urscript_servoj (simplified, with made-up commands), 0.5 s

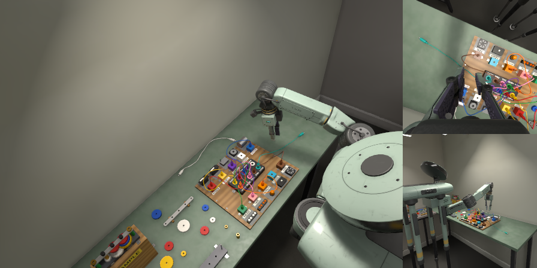R joints 90 112 -72 98 -67 113 -8, 564 -291 198, -17 -6 -98, -37 93 0, 24. Torso joints 582. Base. Camera 157 437 1129, 53 -42 -73, -72 -68 -14
servoj([1.5682, 1.9492, -1.2629, 1.7082, -1.1636, 1.9786, -0.1339])
rq_move(205)
set_torso([0.582])
set_base([0.000, 0.000, 0.0000])

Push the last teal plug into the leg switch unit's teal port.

servoj([1.6534, 1.9692, -1.3831, 1.4231, -1.1487, 1.9013, 0.3983])
